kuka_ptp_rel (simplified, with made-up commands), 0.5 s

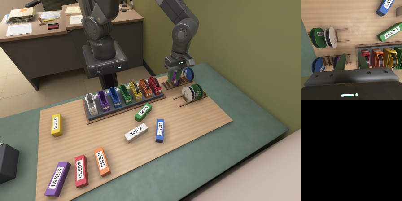R joints -36 42 82 0 56 35, 518 251 146, 0 -1 -100, 2 -100 1, 36. Torso joints 459. Base. Camera 942 -89 575, -59 31 -75, 42 91 4

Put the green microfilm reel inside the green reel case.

PTP_REL {A1 -5.53, A2 10.19, A3 -18.72, A4 0.02, A5 8.51, A6 5.52}
